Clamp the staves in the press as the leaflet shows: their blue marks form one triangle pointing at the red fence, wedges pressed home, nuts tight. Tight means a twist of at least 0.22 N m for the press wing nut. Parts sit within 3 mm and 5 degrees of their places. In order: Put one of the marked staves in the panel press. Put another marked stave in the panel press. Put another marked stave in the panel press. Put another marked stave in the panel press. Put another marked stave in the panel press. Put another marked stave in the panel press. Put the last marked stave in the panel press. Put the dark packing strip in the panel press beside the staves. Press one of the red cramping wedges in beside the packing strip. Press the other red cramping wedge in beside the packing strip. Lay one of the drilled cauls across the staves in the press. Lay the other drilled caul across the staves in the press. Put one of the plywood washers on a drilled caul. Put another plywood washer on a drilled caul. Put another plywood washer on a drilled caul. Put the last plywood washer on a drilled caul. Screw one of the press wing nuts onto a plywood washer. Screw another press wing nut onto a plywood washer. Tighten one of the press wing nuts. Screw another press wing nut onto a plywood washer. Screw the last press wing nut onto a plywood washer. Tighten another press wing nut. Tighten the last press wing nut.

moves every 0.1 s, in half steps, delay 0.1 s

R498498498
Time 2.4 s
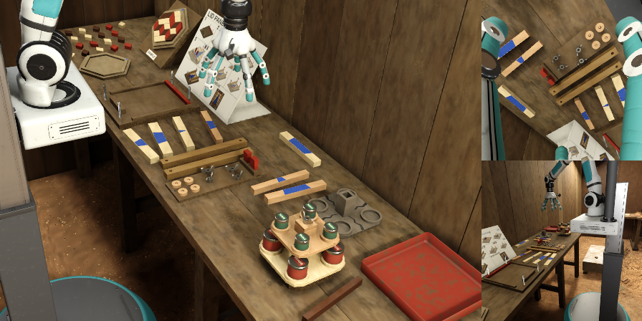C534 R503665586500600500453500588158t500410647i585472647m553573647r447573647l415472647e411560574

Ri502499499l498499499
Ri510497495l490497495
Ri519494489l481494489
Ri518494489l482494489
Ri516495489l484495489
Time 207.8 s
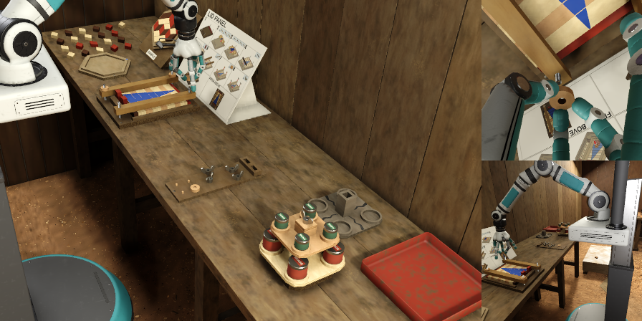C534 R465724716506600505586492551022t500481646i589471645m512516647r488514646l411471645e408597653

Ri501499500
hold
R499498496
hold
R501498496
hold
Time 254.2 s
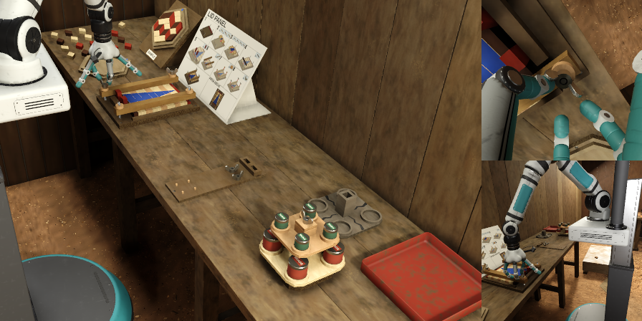C534 R389732717500600500451500587041t500474646i611464631m517524647r482524647l387463629e375585661

R450498524500504500500
R481500551500504500500
R519500553500504500500
R549498529500504500500t500504499
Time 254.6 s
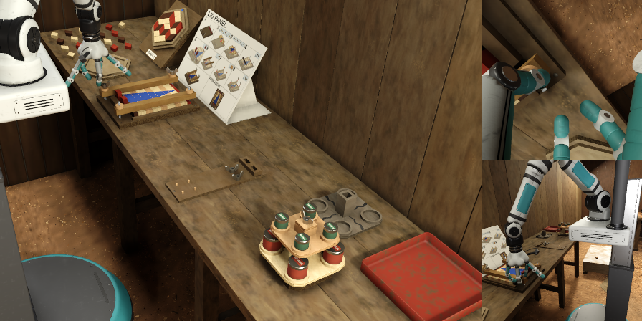C534 R380732720500600500453500589046t500466648i611464631m517524647r482524647l387463629e370586662

R560498496500504500500
R544498463502504500500t500503499
R513500440502504500500
R475500448500504500500t500497501
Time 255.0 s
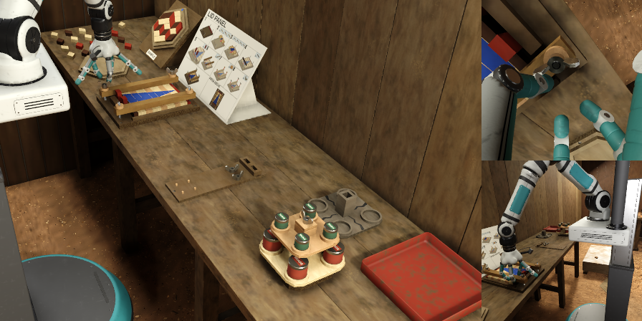C534 R390733722500600500457500590041t500473645i611464631m517524647r482524647l387463629e375587663

R450500471500504500500
R447500510500504500500t500496502
R465498541500504500500
R502498553500504500500
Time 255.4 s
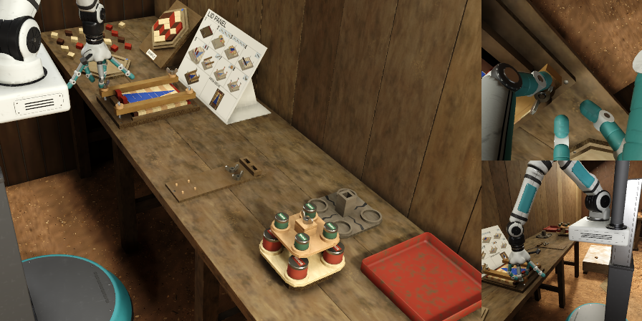C534 R382733716500600500459500591045t500468647i611464631m517524647r482524647l387463629e371585661

R535498544500504502500t500503499
R555498512t500504498
R557498477502500500500
R532498453
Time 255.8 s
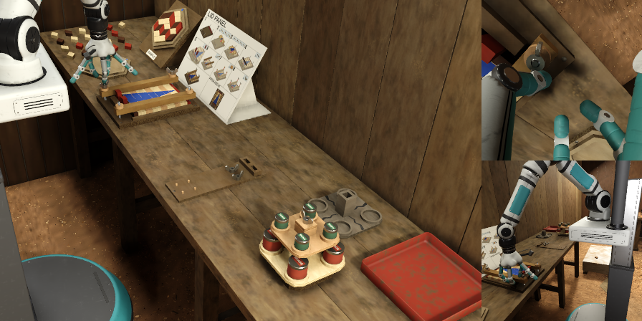C534 R386733725500600499462500593043t500470647i611464631m517524647r482524647l387463629e374589664

R502500449
R480500459t500497501
R471498475t500497502
R473498489t500496502
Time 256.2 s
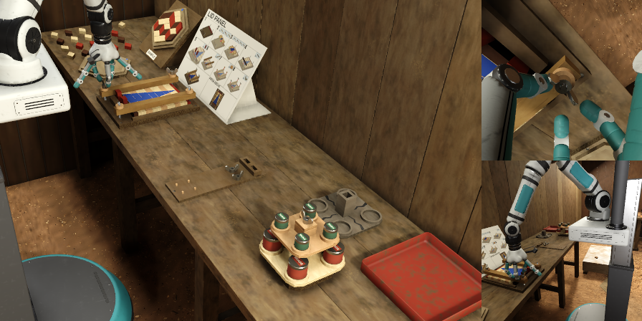C534 R389733716500600500462500592042t500472646i611464631m517524647r482524647l387463629e375585661

R479498498
R488498500
hold
Rt500501499
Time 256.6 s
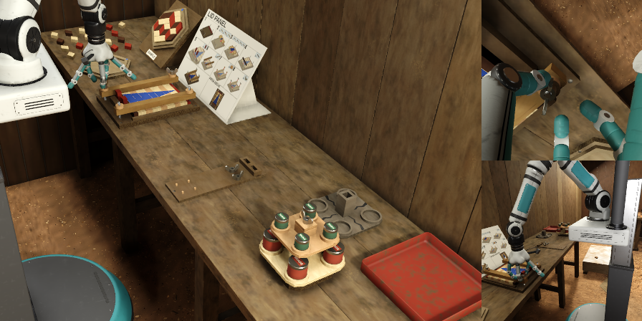C534 R385733715500600500462500592045t500468648i611464631m517524647r482524647l387463629e373585660

Rt500502499
R499498496i502499498m499498500r501499500
R506500489500496500500m497495500r503496500
R510500480500490500500r505493500
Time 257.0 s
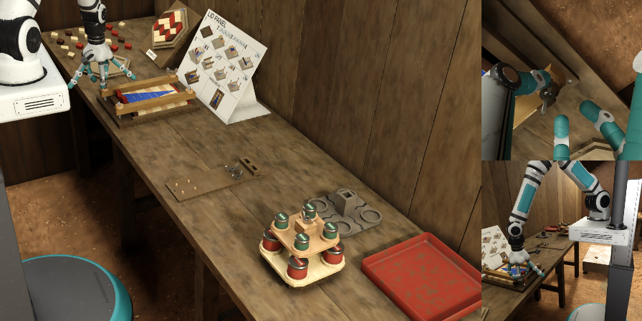C534 R385733715500600500461500592045t500468647i611464631m517524647r482524647l387463629e373585660

R509500484500486500500m496495500r503496500
R505498493500486500500m496495500r503496500
R504498497500488500500t500503499m498498499r501499499
R502498498500490500500t500508497i499500501m497496497r503496497l502501502
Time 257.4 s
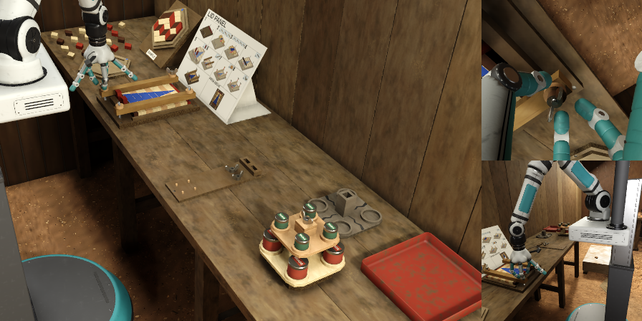C534 R386733713500600500453500588035t500469647i612464630m513518647r486519647l387463629e374584660

R502498498t500503500i501499499m499499500r502498500l500501500
Rt500504501l500500499
Rl499499499
R500498498500504500500t500504500l499499499
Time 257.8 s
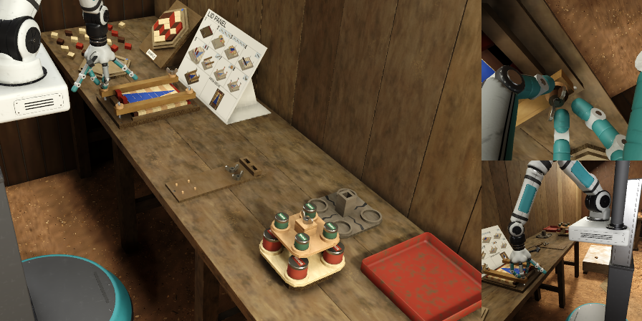C534 R387733713500600500449500586028t500474646i612463630m511516646r488516646l388464630e374584660

R500498498500526500500t500505500
R500498500502554500500t500504498i499501501m498497498r502496498l501501501
R500498502502576500500t500501500i500501500m500500499r500499500
R500498502500588500500t500501500m499499500r500499500
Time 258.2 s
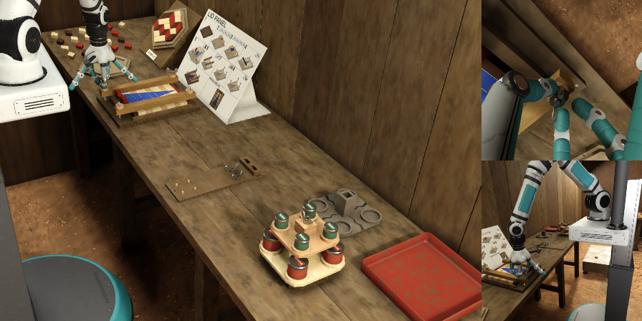C534 R387733713500600500468500595023t500480646i612463629m511515647r489516646l389464631e374584660

R500498502500592500500t500504499i498500501m498497499r501496499l499500499
R500498502500592500500t500508497i494501505m496494498r502493497l502500502
R502498502500594500500m496495497l505501504
R504496501500594500500t500505498i494502505m498497499r501495498l506502505
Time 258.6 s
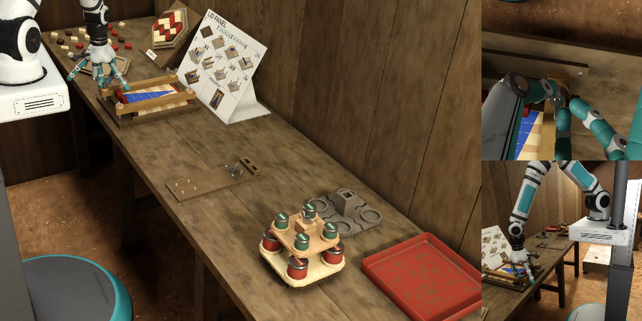C534 R387733714500600500533500594019t500481646i610464631m509512645r491515646l391465633e374585660

R504496501502594500500t500503499i494502505m500501500r500497499
R504498499502594500500t500502499i494502505m502502501r499498500
R504498499502594500500t500502499i495502504r498498500l499500499
R504498499500594500500t500501499i499500500m501502501r497498500l497499498
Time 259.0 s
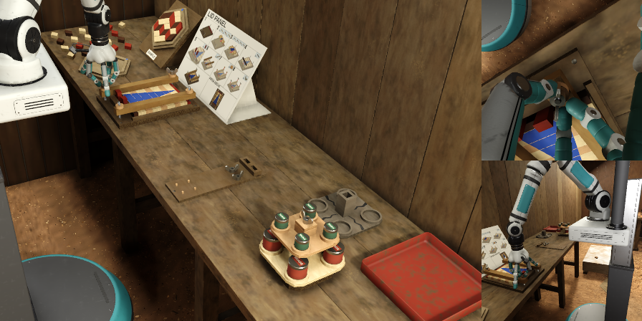C534 R388733714500600500586500551017t500481646i603466637m508511644r493515646l396467637e375585660

R504498497500594500500i503499497m501502501l496498497
R506498497500594500500r497499500
R506498497500596500500t500502500i505499496l497499497
R503498495502594500500t500502500i504499497r496499501l497499497
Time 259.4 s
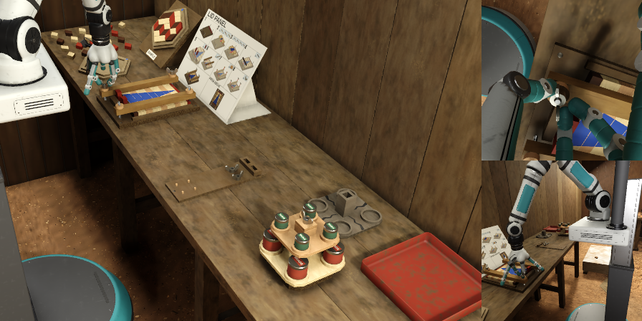C534 R389733714500600500599500484019t500479646i603466637m509513645r494515645l393465635e375585660

R503498495502580498500i504499497
R504498497500562498500t500502499i503499498l499500499
R504498499500536500500i503499498
Rm501502501r493498501l499500500
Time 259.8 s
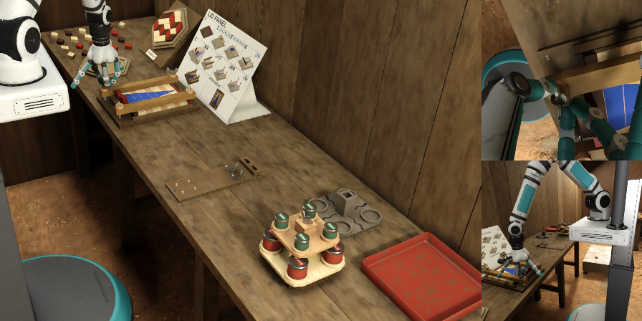C534 R389733713500600500574500433021t500478647i608465633m510513646r496517646l391464632e375585660

hold
hold
R502498502500474500500i500500499m500501500r495501501
R502494502500452500500t500502499i501500499m500501500l499499499
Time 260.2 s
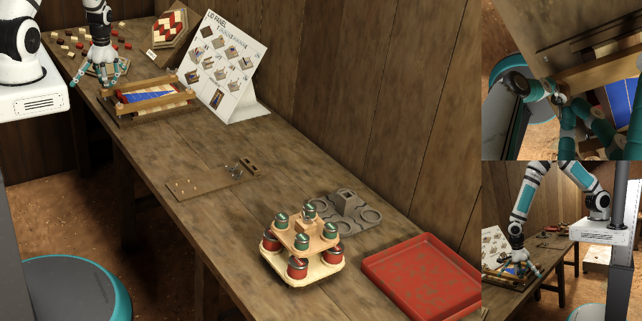C534 R389733713500600500571500429022t500478647i610464632m511515647r497517645l390464632e376585660

R506474497502464498500t500501500i503499497m501502500r495502501l498499498
R515454485502486498500r494500501l498499498
R542454455500500500500t500501499
R569468425r497499500l498500498
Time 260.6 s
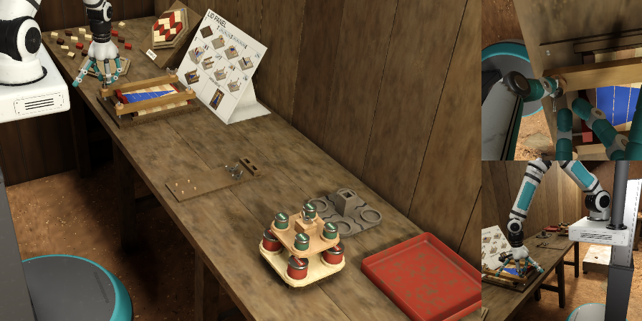C534 R391729713500600500585500447025t500478647i612464630m512516647r491518647l389464631e376582657

R584488410500506500500
R589502405500508500500
R591508403500510500500l497499497
R591508403500512498500
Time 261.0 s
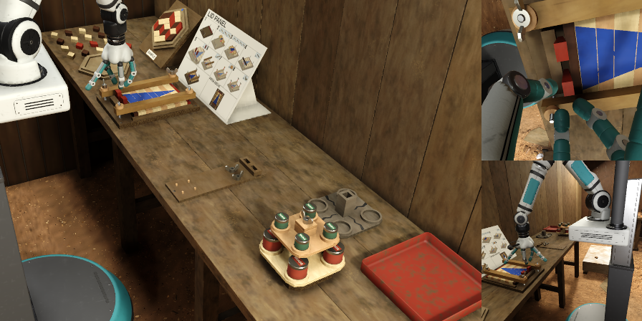C534 R408725695500600500583501444025t500479646i612464629m512517647r488517647l389464631e384576647

R591508403498512498500
R591508403498512498500
R593510402500512498500
R593510402500514498500
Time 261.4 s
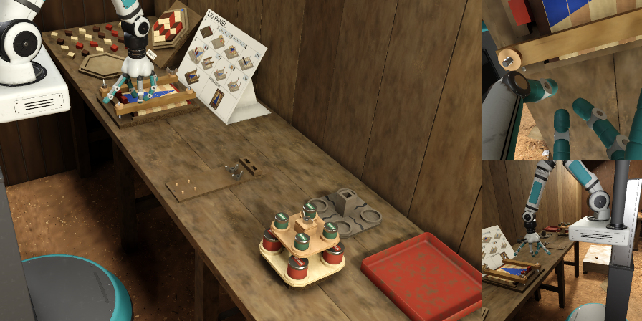C534 R428727675500600500577501437026t500479646i612464629m512517647r488517647l388464630e395575638

R591508405498514498500
R591508405498514498500
R593508404500514498500
R593508402500514500500
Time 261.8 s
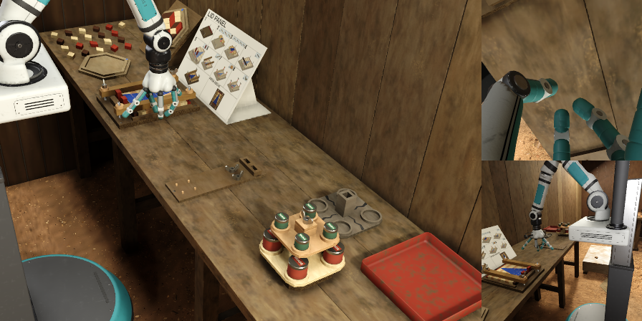C534 R450730652500600500569500428026t500479646i612464629m512517647r488517647l388464630e410578625

R593508402500512500500
R593508404498512498500
R591508405498514498500
R591508405500512498500
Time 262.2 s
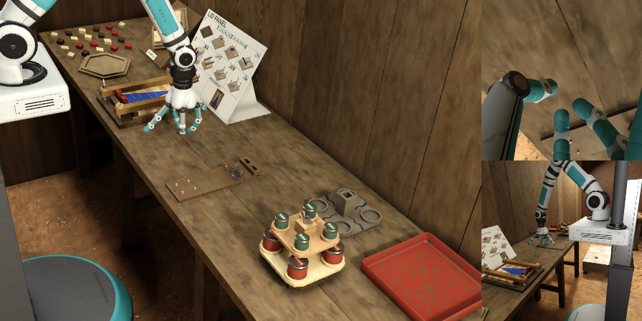C534 R468732634499600501563501422026t500479646i612464629m512517647r488517647l388464630e418582617

R593508404500512498500
R593508404498510498500
R588508409498508498500
R581508415500508498500
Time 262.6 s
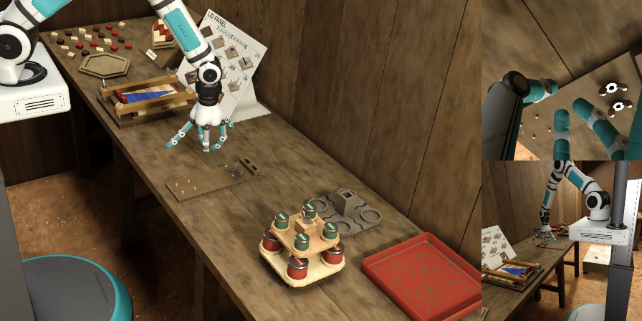C534 R491734611500600500555500417026t500479646i612464629m512517647r488517647l388464630e429592603

R564506432500506498500
R544504453
R520500478
hold
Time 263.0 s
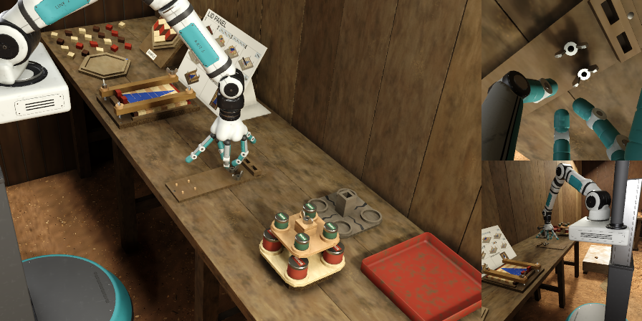C534 R503736598500600500552500415026t500479646i612464629m512517647r488517647l388464630e434598598

hold
R498498500500502500500
hold
R507506503500500500500
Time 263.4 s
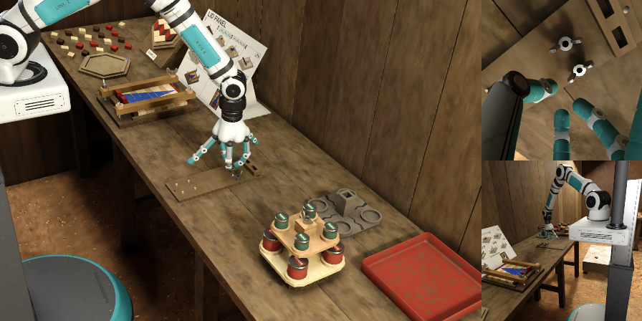C534 R503735598500600500552500415026t500479646i612464629m512517647r488517647l388464630e434598598

R522518508
R529530511
R526538509
R517538505
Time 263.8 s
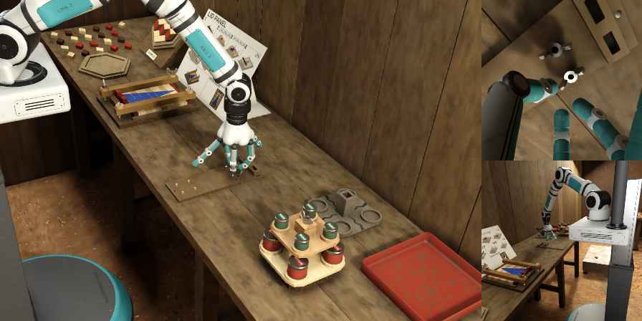C534 R507739599500600500552500415026t500479646i612464629m512517647r488517647l388464630e437603598

R509534502500498498500
R504528501
R500526500
R498518498
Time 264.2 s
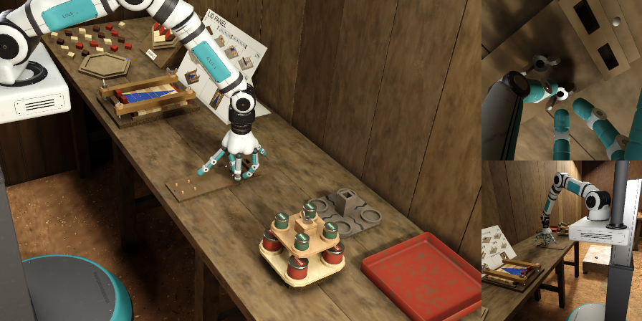C534 R510747600500600500553500415026t500479646i612464629m512517647r488517647l388464630e440610599

R498508498
hold
R498500500
Rm500501500r500501500
Rt500503500m498498500r502498500l499499499
Rt500504500m497496500r503497500
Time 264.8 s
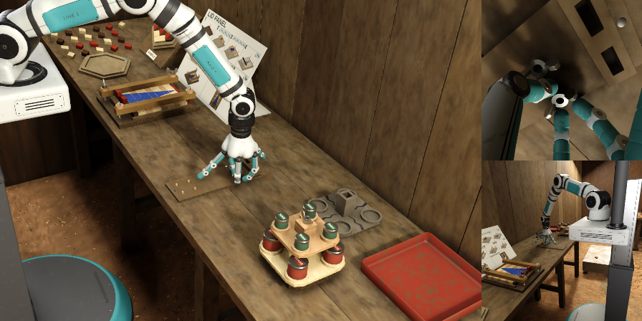C534 R510750600500600500553500415025t500480646i612464629m512516646r488516646l388464630e441612599

Rt500504500
Rt500504500m497496500r503496500
Rt500504500m497496500r503496500
Rt500504500m497496500r503496500
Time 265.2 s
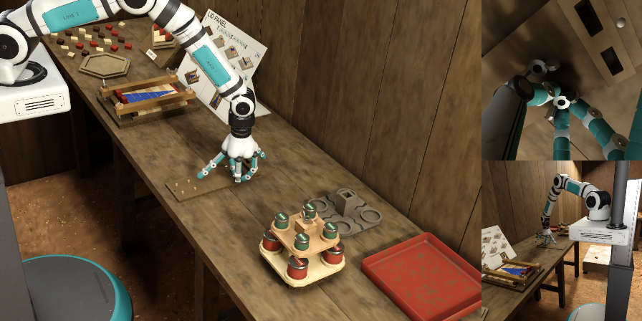C534 R510750600500600500553500415016t500484646i612464629m509513647r490513647l387463629e441612599

Rt500502499m499498499r501498499
Rt500507496i497501503m496495496r504495496l502501502
Rt500512493i494502505m494492494r506492494l505502505
Rt500512492m493491493r507491493l507503506
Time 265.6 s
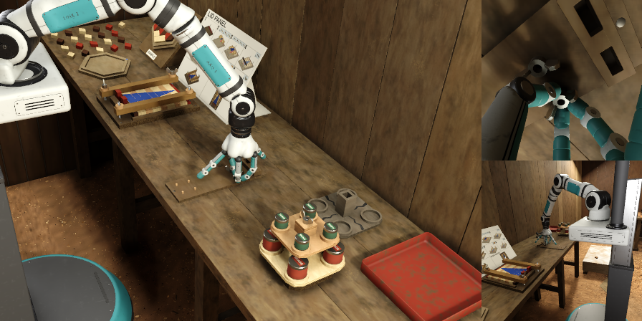C534 R510750600500600500553500415013t500485646i611464630m508511646r491512646l388463630e441612599

R498488500t500513493i494502505m493491494r507490494l507502506
R496464503t500512493i494502505l506502505
R491436518500498500500i494502504r506490494l506502505
R481414538500492500500i494502504
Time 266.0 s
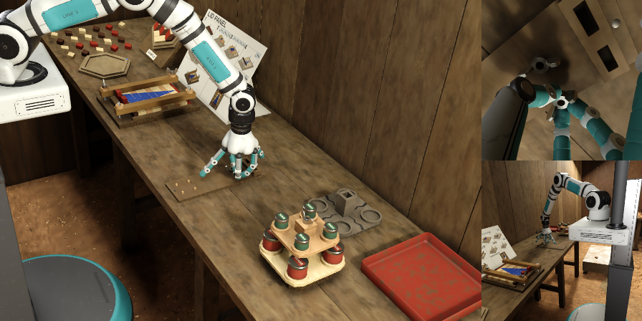C534 R510745601500600500553500415012t500486646i604466637m508511646r492512646l396466637e440609599

R474412564500484500500i494502504
R466426586500474502500i493502504
R458448600500466502500
R457464604500460500500i493502504
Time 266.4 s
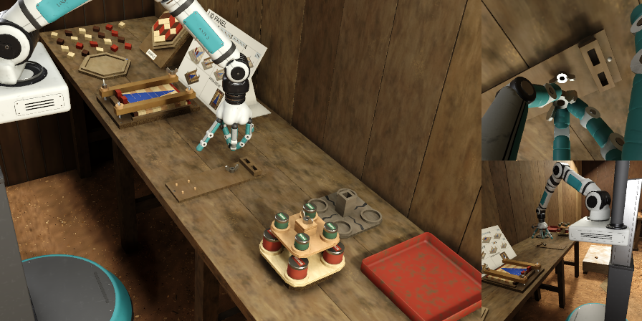C534 R503727619500600500568500426012t500486646i595469642m508511646r492512646l400467640e430594608

R455476605500458500500i494502503
R456484607500456502500
R457492604500452502500
R459496604502450500500
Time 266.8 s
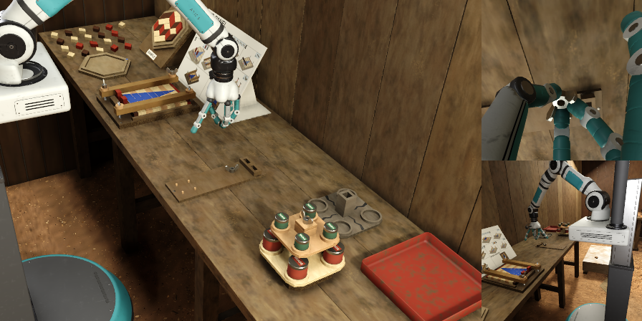C534 R495724639500600499586500449012t500486646i590471645m508511646r492512646l400467640e426590617

R457498604502450500500
R457498604502450500500
R457500602500450502500
R457500602500452502500
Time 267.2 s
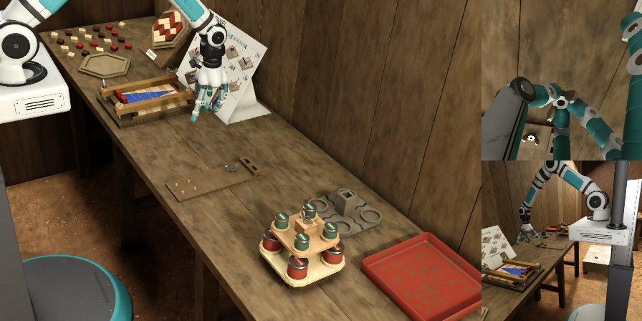C534 R486724662500600500599499484012t500486646i589471645m508511646r492512646l400467640e421590627

R457500604502452500500
R457498604502452500500
R457498604502456500500
R458500606500458500500
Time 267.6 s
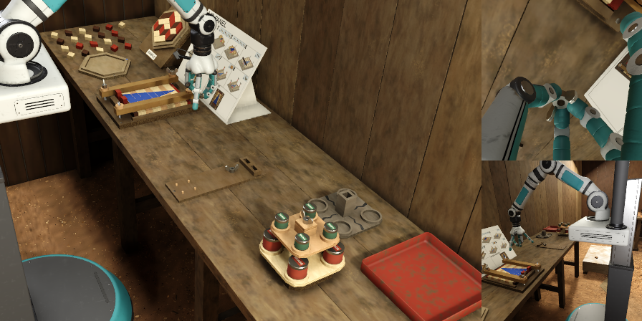C534 R477724685500600499598500520012t500486646i589471645m508511646r492512646l400467640e417592639

R458500606500462500500
R457500602502466502500
R464498587502474502500
R474498564502484500500
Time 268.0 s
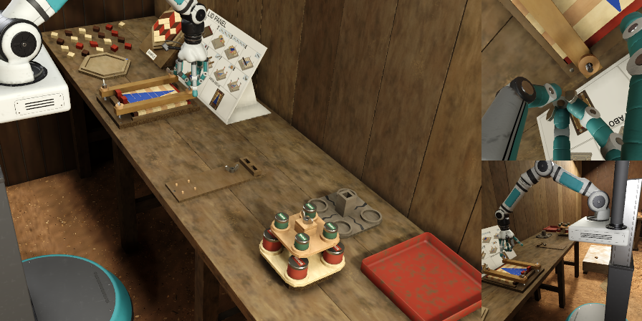C534 R468725708500600500589500546012t500486646i589471645m508511646r492512646l400467640e412597650

R483498538502490500500
R492496514
hold
hold
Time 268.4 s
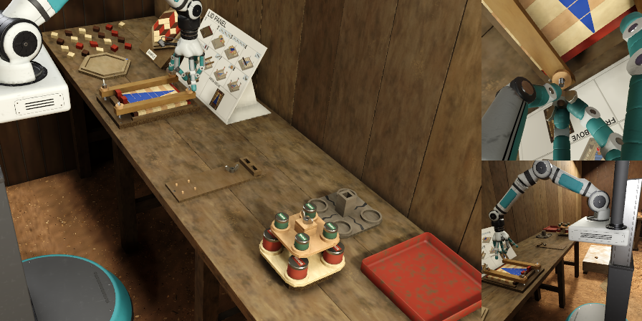C534 R465725715500600500586500551012t500486646i589471645m508511646r492512646l400467640e410600654

hold
R500516498498500500500
R500532500
R500534500
